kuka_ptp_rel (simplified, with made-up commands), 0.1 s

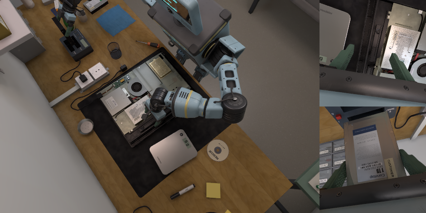R joints 91 87 -56 100 77 -59 -161, 547 -560 220, 69 -6 -72, 8 100 -1, 108. L joints 148 45 -120 114 95 -67 59, 510 213 181, 29 -3 -96, -11 -99 -1, 80. Torso joints 430. Base. Camera 652 479 1237, -19 -25 -95, -75 67 -3

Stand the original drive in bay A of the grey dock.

R: PTP_REL {A1 0.02, A2 -0.68, A3 0.00, A4 -0.29, A5 -0.27, A6 -1.85, A7 -0.20}
R: GRIP(97.8)
